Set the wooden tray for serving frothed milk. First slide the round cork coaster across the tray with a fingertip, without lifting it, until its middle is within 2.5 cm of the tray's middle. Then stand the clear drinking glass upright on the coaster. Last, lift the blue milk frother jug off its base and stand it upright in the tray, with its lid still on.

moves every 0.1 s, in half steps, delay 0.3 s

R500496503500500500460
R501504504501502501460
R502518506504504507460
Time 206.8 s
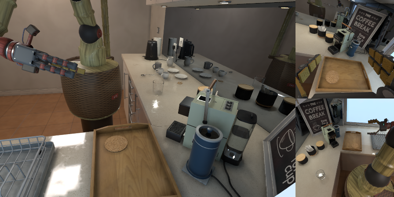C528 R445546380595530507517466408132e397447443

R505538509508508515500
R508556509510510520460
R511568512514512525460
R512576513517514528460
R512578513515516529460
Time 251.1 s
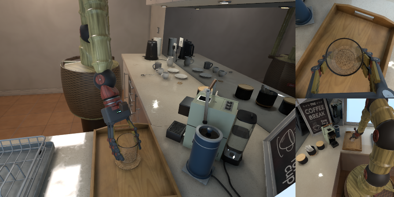C528 R486614361536584459424500435075e442466440

hold
hold
hold
hold
R498488504
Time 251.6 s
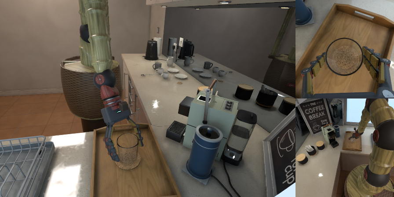C528 R486614361536584459424500435108e442466440

R497474505
R495450507
R492426509
R492408512
R494404514
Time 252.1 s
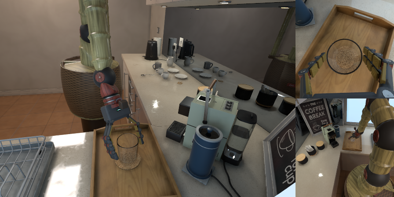C528 R486609361536584459424500435108e441462441

R505412512500496500500
R522428507499490499500
R547448504499482499500
R571460501499474499500
R588468500499470496500
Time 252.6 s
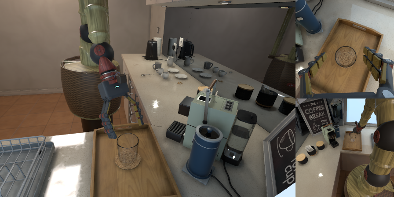C528 R487587363537583459426500433108e439444448

R598470499499466496500
R599472500498464494500
R601470499498464494500
R598472499498466494500
R595472499498466494500
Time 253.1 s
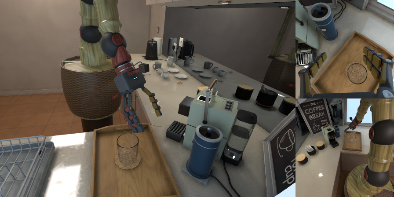C528 R509579362549582470447500415108e445443445

R579476499498472494500
R557480501497480497500
R533486501497488497500
R514490504
hold
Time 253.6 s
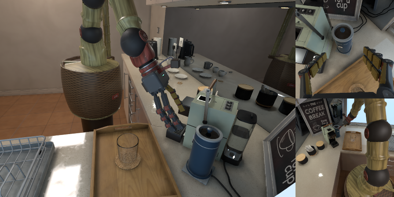C528 R531574361557580483471500404108e453447441

hold
hold
R509510498
R517524495
R529542490
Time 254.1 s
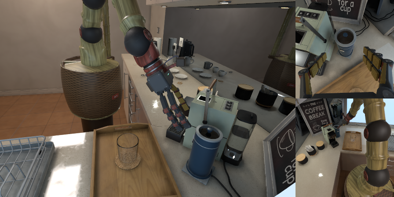C528 R533574361558580483473500404108e453448441

R536552487
R540558488
R540556491
R542554493
R542554493
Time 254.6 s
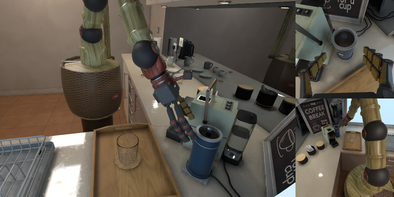C528 R541585358558580484473500404108e460458435

R537550494
R533544495
R526534496
R520524498
R510510499
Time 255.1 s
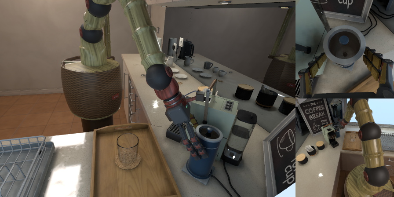C528 R550598355558580484473500404108e467468430

hold
hold
R498496504500500500460
R498498504500500500460
R500498503500500500460
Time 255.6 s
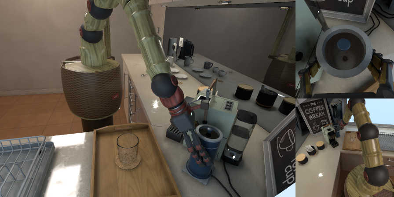C528 R554603354558580484473500404108e470474428

R498496504
R498494504500500500460
R498496504500500500461
hold
hold
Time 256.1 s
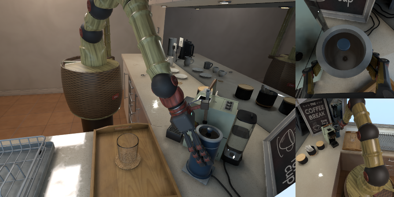C528 R554603354558580484473500404091e470474428

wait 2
R500496506
R500484506
R498466504
R500440503499500499500
R497424503
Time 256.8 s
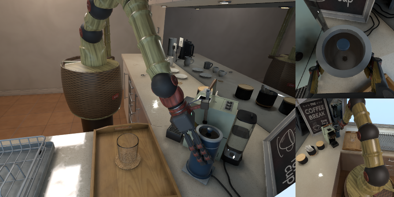C528 R554603354558580484473500404081e470474428

R496430504
R497446503
R500470503
hold
R500494503
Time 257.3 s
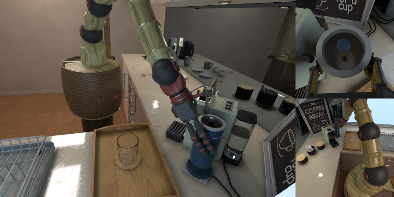C528 R554590355558580484473500404081e467465432

hold
hold
hold
R496492504
R497492505
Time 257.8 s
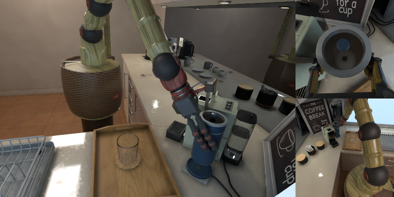C528 R554589354558580484473500404081e467465432

R497492505
hold
hold
R482494497500504500500
R464494489500508500500
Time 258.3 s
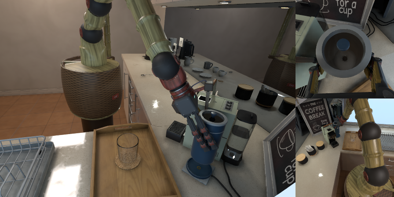C528 R554588355558580484473500404081e467465433

R439492479500514500500
R421492474500518500500
R407490470500522500500
R401494467500524500500
R401494467500524500500
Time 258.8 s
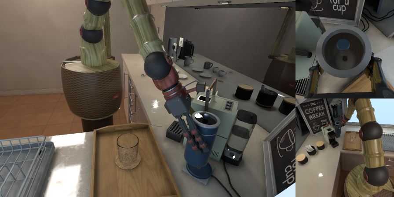C528 R543588350557579478464500407081e462462432

R403494466499524501500
R404494467499524501500
R410496471500522500500
R428506479500518500500
R449518484500514500500
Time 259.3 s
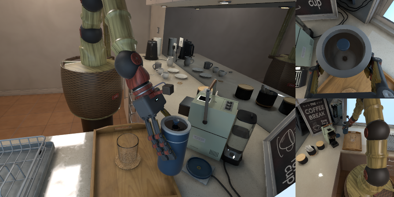C528 R518588340551579466445500417081e451457431

R471538494
R487550501499504501500
R494552505
R497542505
R497526505500500500500
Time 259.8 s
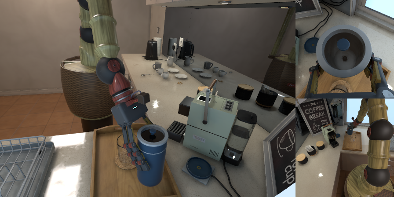C528 R506596336547579461437500423081e447462428

R497516505
R497506505
hold
hold
R498500504500500500525
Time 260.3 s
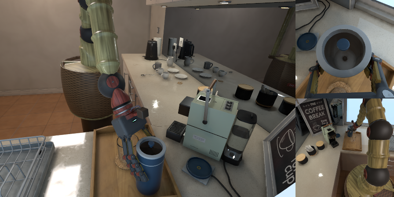C528 R506604336547579461436500423081e448467425

hold
hold
hold
hold
hold
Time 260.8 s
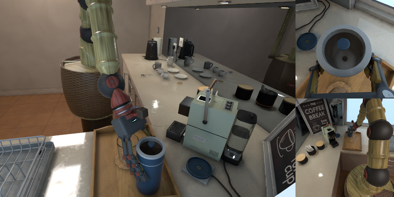C528 R505604336547579461436500423084e448468425

R500496506
hold
R498494504
R494482508
R485466516
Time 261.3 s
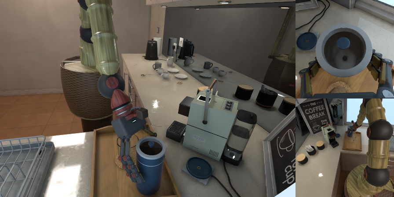C528 R505604336547579461436500423106e448468425

R473442524
R464426532
R460414536
R458412540
R459412539
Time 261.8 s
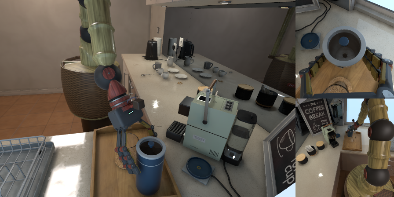C528 R501594339547579461436500423106e444458431

R464420535
R471438528
R480458520
R489478512
hold
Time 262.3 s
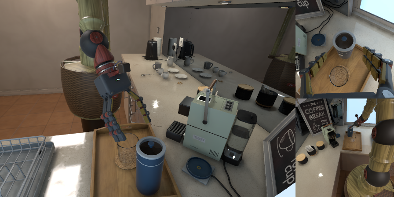C528 R491573348547579460436500423106e436442444

hold
hold
hold
hold
hold
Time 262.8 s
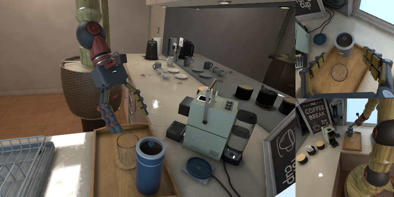C528 R490571349547579461436500423106e435440445

hold
hold
hold
hold
hold
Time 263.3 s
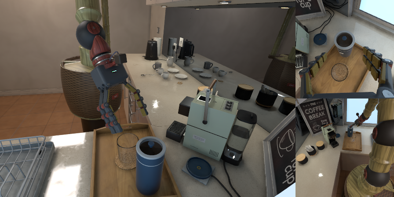C528 R490571349547579461436500423106e435440445

hold
hold
hold
hold
hold
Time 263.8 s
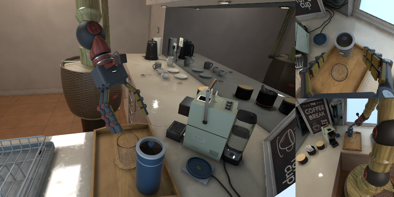C528 R490571349547579461436500423106e435440445

done
